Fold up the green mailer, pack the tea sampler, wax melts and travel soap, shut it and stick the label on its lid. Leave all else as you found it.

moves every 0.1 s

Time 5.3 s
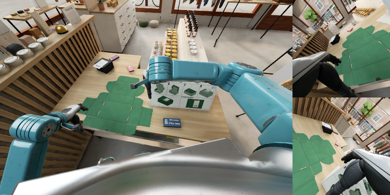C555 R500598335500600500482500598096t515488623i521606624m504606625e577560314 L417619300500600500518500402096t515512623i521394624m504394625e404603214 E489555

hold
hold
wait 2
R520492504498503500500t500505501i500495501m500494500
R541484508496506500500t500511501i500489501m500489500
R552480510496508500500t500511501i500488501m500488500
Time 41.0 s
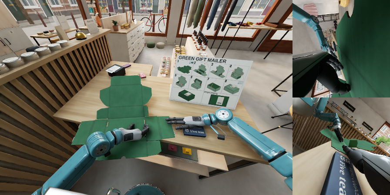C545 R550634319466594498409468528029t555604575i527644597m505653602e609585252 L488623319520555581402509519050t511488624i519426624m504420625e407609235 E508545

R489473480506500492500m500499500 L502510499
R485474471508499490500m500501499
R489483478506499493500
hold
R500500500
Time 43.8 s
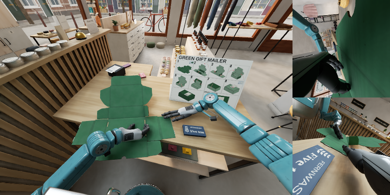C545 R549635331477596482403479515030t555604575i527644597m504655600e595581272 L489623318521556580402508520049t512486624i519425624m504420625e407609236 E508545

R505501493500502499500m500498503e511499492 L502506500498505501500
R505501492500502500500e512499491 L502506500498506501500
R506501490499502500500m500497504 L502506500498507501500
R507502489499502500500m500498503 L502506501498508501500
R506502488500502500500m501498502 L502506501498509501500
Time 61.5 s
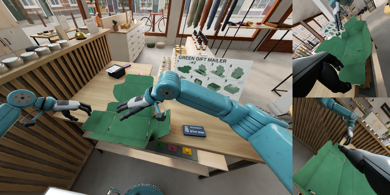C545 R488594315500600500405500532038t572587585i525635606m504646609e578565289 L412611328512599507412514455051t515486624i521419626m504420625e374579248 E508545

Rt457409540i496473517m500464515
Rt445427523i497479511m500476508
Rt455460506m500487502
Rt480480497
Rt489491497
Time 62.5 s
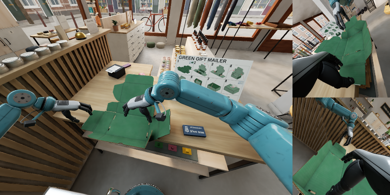C545 R488594315500600500405500532096t515488623i521606624m504607625e578565289 L412611328512599507412514455053t539475624i522404625m504409627e374579248 E508545

Lt527431457i504456476m500439476
Lt494439457i503476483
Lt486465474
Lt485484490i501494493m501493493
Lt493495497
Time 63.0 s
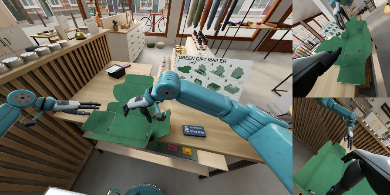C545 R488594315500600500405500532096t515488623i521606624m504607625e578565289 L412611328512599507412514455029t560398575i526360601m504348604e374579248 E508545

Lt496498499
Lt498499500m500499499
Rt500506501i500495501m500497500 L500501501
R497508506501500499500t500513501i500489501m500491500 L496512505500499498500
R493518513502500499500t500517501i500485501m500487500 L491526509501498497500
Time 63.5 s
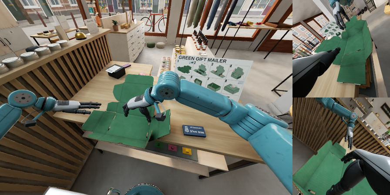C545 R488594315500600500405500532096t515491623i521603625m504605625e578565289 L412611328512599507412514455029t556396574i527357597m505347602e374580248 E508545

R491524516503500499500t500514500i500487500m500487500 L487535512502498496500t501500500
R491525516503500499500t500513500i500488500m500487500 L487535512503498496500
R494526513503500499500t500506500i500490500m500487500 L492524508502498497500
R497528509503500500500t500506500i500495500m500494500 L497511503
R499530506503500500500i500496500m500495500 Lt498499500
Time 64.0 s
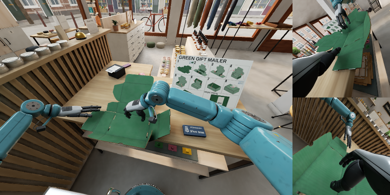C545 R485609323502600505405500532057t515511624i521582625m505584625e573570288 L407626333519598510415521452030t557397574i527357597m505347602e379586249 E508545

R501531504t500503500m499500500
R501529502502500499500t500512499i500492499m500496500
R501527502t500501500i501500500m500498500 Lt501500500
R501523501
R501519501
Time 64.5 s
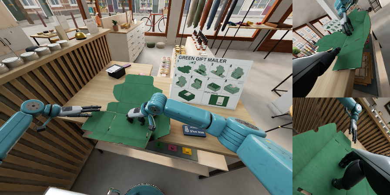C545 R485622325502600508405500532047t515517624i521577625m504581625e572577285 L407626333518598510415521452030t557396574i527357597m505347602e379586249 E508545

R502516499t500496501i500504501 Lt499500500
R502516499i500505501
Rt500496501i500506501
Rt500496501i500508501
Rt500495501i500509501 Lt498499500
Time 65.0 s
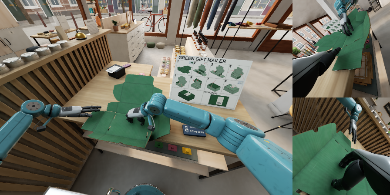C545 R484622325502600508405500532048t515515624i521575625m504581625e572577285 L407626333518598510415521452030t556396574i527357597m505347602e379586250 E508545

Ri501510501 Lt500500501
R503516500i501511501 Lt501500500
Rt500494501i501512501 L499500503t501500500
Ri501513501
Rt500493501i501514501 Lt501500500
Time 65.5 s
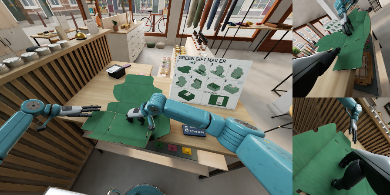C545 R484622325502600508405500532048t515515624i521576625m504581625e571577286 L407626334518598510415521452030t556396574i527357597m505347602e379586250 E508545

hold
Rt500492500i501514500
Lt499500500
L501503509
Rt500492501 L503508526t498499500
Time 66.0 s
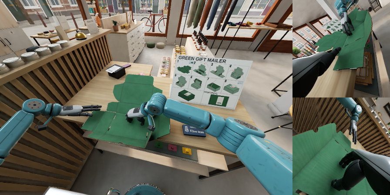C545 R484622325502600508405499532053t515515624i521584625m504581625e572577286 L407627336518598510415521452030t558397574i527357597m505347602e379586251 E508545

L506513539
Rt501494501i500508500 L510515542t498499500
Rt501505500i500494500m500498500 L514513536500502500500
Rt501517497i499486499m500495499 L519509526501508500500t501501500
Rt502527494i499478498m500491498 L520504513501513501500t500501500
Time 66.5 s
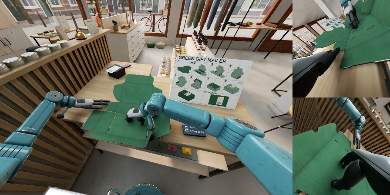C545 R484622325503600508405500532051t515516624i521587625m504577624e571577286 L414632353519598509411521459029t556396574i527357597m505347602e389588271 E508545

Rt502528494i499478498 L517500501500514501500
Rt502517497m500496500 L512495491500512500500
Rt499479504i501500501m500507502 L509490482500510500500t500499500i502500500
L506487480500511500500t499499500
Rt499478503m500507501 L506486484500513500500t500499500
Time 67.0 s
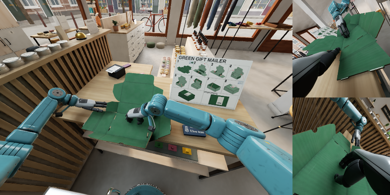C545 R484622325499600509405497532034t516530622i521580625m504579625e572578285 L419628346520598505404521479029t555396574i526357597m505347602e389587272 E508545

Rt499477502i501500501 L507486489500516500500
Rt500476502 L509488495500518500500
Rt500476502 L513491499499518500500t501501500i502499500
Rt500477501 L517494503499518500500i501499499
Rt500478501 L521498504500515500500t500500501
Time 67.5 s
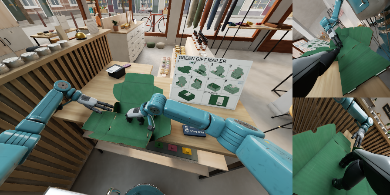C545 R484622325501600509405498532047t515518623i521580626m504580625e572577285 L425623344520598499402520506030t556396574i528356597m503347603e392584280 E508545

Rt500479500 L524503502500509500500i499499498
Rt500481500 L525509501i500498497
L521515505i500498497m501499499
Rt501488500 L511513506i500498497
Rt501492500 L492498501500499500500
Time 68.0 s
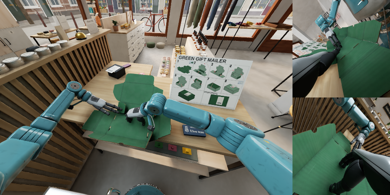C545 R484622325501600509405498532063t514503624i521581625m504580625e571577285 L435627345521598497403521514029t556396575i527359600m505346601e398586284 E508545

Rt502496500 L476486495500496500500
Rt502500500 L468487492500491500500
Rt502502500 L470494491500487500500
Rt502505500 L477499490500484500500
Rt502507501 L483501489499482500500
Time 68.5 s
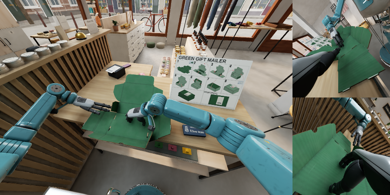C545 R484622325501600509405498531064t514503624i521582625m504580625e572577285 L421623340521598502402521494029t555396575i526359600m505346601e388585274 E508545

Rt502509501 L485502488499481500500
Rt502510501i501498500 L484503484500482500500
Rt502512500i501497500 L483504476500484500500
Rt502513500i501496500 L482506466500486500500
Rt502515500 L482508458500488500500
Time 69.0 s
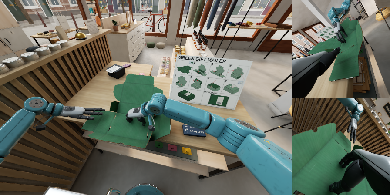C545 R484622325502600508405499532063t515504624i522584625m504580625e572577285 L412624327519598508409521465029t555396575i526359600m505346601e378585251 E508545

Rt502517500i500494500 L481509453500490500500
Rt502518499 L481510451499491500500
Rt502520499i500493500 L483510451499493500500
Rt502520499i500492500 L486510451499496500500
Rt503519499i500491500 L489510452
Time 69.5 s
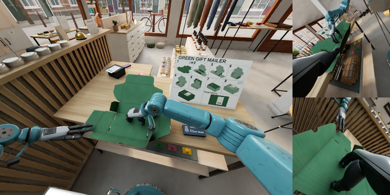C545 R484622325502600508405499532055t515512624i521584625m504580625e572577285 L403628301518598511414521454029t555396575i526359600m505346601e380586221 E508545

L491511452
Rt502515499i500490500 L492509459499500500500
Ri500490500 L496505478
Rt502510499i500490500 L499502495
Rt501507499i500490500
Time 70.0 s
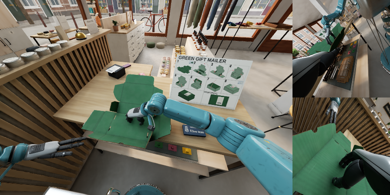C545 R484622325502600508405499532045t516521624i521581626m504580625e572577285 L401631288518598510414521454029t555396575i526359600m505346601e386584207 E508545

Rt501504500
Rt501503500
Rt501501500i500490499
Rt501500500 L500501501
Rt500499501 L501501501
Rt500498501
Rt500497501
Rt500495501 L500501501
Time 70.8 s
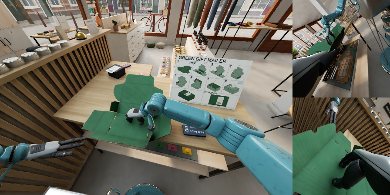C545 R484622325502600508405499532044t516519624i521578625m504580625e572577285 L401631288518598510414521454029t555396575i526359600m505346601e386584207 E508545

Rt500494501i500494500
Rt500493501i500495500 L501501502
Rt500492501i500496500 L509502508500506500500
Rt500491501i500497500 L519504517500514500500
Rt500490501i500498500 L521501524500515500500
Rt500489501 L517495527500511500500
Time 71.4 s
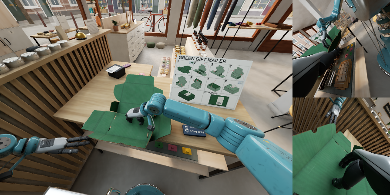C545 R484622325502600508405499532045t515519624i521577625m504580625e571577285 L407632293519598507408521467029t555396575i526359600m505346601e382585216 E508545

Rt500488501i500499500 L513489527500509500500
Rt500487501i501500500 L511486526500509500500m499500500
Rt500486501i501501500 L512486526500511500500
Rt500485501 L514487526500513500500
Rt500484500i500502500 L515490524500516499500
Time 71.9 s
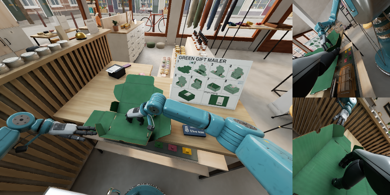C545 R484622325502600508405499532045t516518624i521577625m504580625e571577285 L414626306520598503403520485028t555396575i526359600m505348604e376584235 E508545

Rt500483500i500503500 L516493522500518499500m499498497
Rt500482500 L516496520500519500500
Rt500481501i501505501 L517497518500519500500m499497496
L521499515500518500500
Rt500480500i501506501 L526501511500517500500
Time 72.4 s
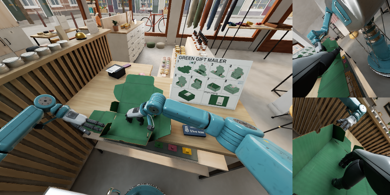C545 R484622325502600508405500532046t515518624i521578625m504580625e571577286 L423623315520598496404521518028t555396575i526359600m504347602e379583257 E508545

Rt500479500i500505501 L528505507500517500500
Rt500479499i500505500 L527507505500517500500
Ri500505500 L510503503500507500500m501500501
L489497501500493500500m501501502
Rt501491499i500505501 L477495497500485500500
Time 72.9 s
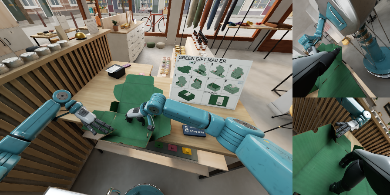C545 R484622325502600508405499531062t514504624i522580625m504580625e571577285 L429624317520598493408521533029t555396575i526359600m504345601e383585264 E508545

Rt501495500 L477497494500483500500i501496495m500499499
Rt502500500 L479499492500483500500i501497496
Rt502503500 L480500490500483500500m500501500
Rt502505500 L482501490500483500500i500499498m501500500e487490467
Rt502507500 L485502489500483500500i500498497m500501501
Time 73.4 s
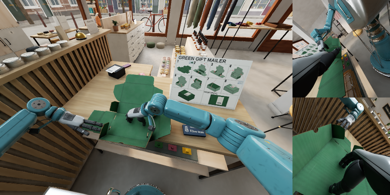C545 R484622325501600508405498531064t514502624i521581625m504580625e572577285 L418623312521598499402521503029t555396575i527359600m504346601e375580248 E508545

Rt502509500 L486502489500484500500m500501501
Rt502511500i500503500 L487502488500484500500i500497497
Rt503512500i500502500 L487503488499484500500
Rt503514500 L487503488499484500500i500497497
Rt503515501i499500501 L491502492500489500500i500498497
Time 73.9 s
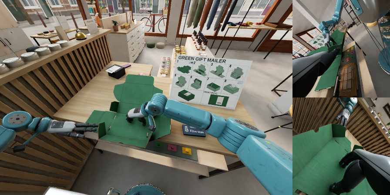C545 R484622325501600508405499531062t515505624i521583625m504580625e572577285 L412624306520598505406521474030t555396575i527356597m504347602e374581231 E508545

Rt503516500i499499501
Rt503516500 L499501501
Rt502516499i500498500 L499501502499500500500i500499498
Rt502515499 Li500499498
Rt502514499i500498500
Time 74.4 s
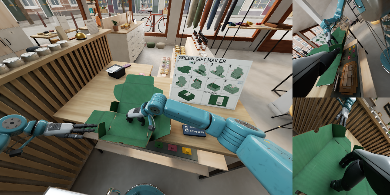C545 R484622325502600508405499531055t516512624i521583625m504580625e572577285 L410624305520598506407521470029t555396575i526358599m504347602e375581228 E508545

Rt501513500i500497501 L497506496500498500500
Rt501511500 L489516481501493498500
Rt500508500i500497500 L486527471502491494500
Rt500506500i500497500 L491534474504494488500
Rt500505500i500496500 L498537486506498487500
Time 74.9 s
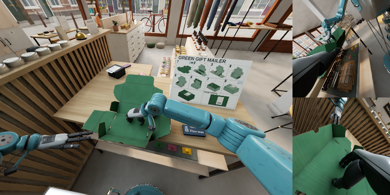C545 R484622325502600508405499531048t516519624i521582626m504580625e572577286 L407633296528595512412530463028t555396575i526359600m504347602e382586216 E508545

Rt500504500 L503537497504501490500
Rt500503500 L505531508502502495500
Rt500502500i500495500 L505519518500502498500
Rt500501500 L505506524500502500500
Rt499500500 L505497525
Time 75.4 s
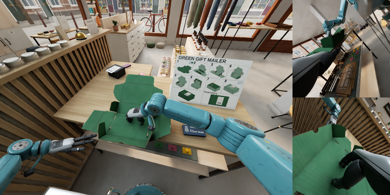C545 R484622325502600508405499532048t516518624i521581626m504580625e572577285 L409645299538591515415541466028t555396575i526359600m504347602e387594223 E508545

L505490520500501501500
Rt499500500 L503481511499501502500
Rt499499500i500496499 L502475505498502503500e487487500
Rt499499501 L503473506498503505500
Rt499498501 L505474510498505505500m499498498
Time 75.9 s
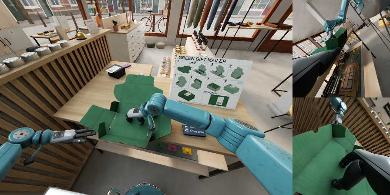C545 R484622325502600508405499532049t516516624i521581625m504580625e572577285 L411635306533593512412536469028t555396575i526359600m505348604e382590227 E508545

Ri501496500 L508476513498507505500m499497497
Rt499497501 L510479516498509505500
L511481518499513505500i501497497
Rt498496501 L513484517499515504500i501497496
L517488514499515503500
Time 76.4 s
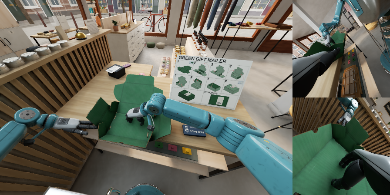C545 R484622325503600508405500532049t516516624i521579625m504580625e571577286 L416625313526597504404526486028t555396575i527357598m504348605e376584241 E508545

Rt498496501i500497501 L521494510499512502500i500498497m500497496
Rt498495500 L524500504500507501500i500500499m500496495
L518503498m500496495
Rt498495500i501499500 L499502496500499498500m500496494
Rt497494500 L482502492500496496500m501496494
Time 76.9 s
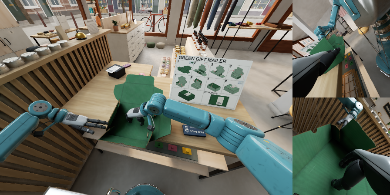C545 R484622325502600508405499532049t516515624i521579626m504580625e571577285 L423623314525597501403525496030t555396575i527357597m503346602e377584247 E508545

L477506482501493494500m502497495
Ri500499500 L480509472501491492500
Rt497493501 L484509464501489491500m502497496
Ri501500500 L489504464501491492500m501498498
L494494474501498494500m501501502
